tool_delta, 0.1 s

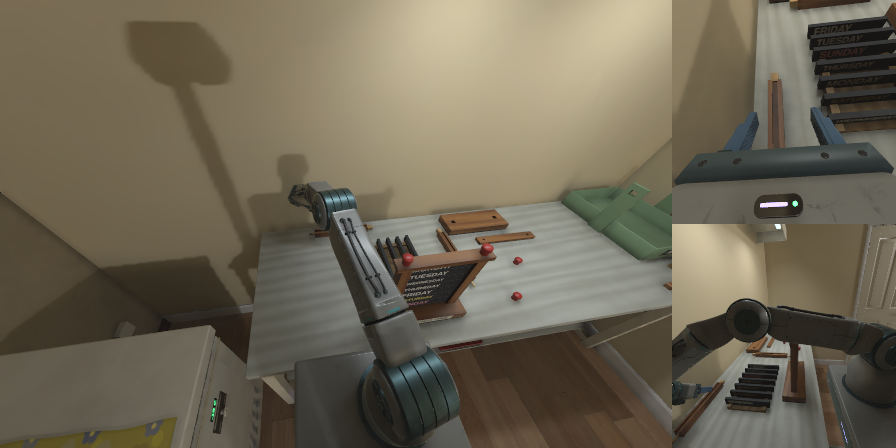R 22 683 719, 75 66 11, 15 0 -99, 70. Base. Camera 799, 0 71 71, 100 0 0

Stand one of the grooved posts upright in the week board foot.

R479494522500500500500 B500500500
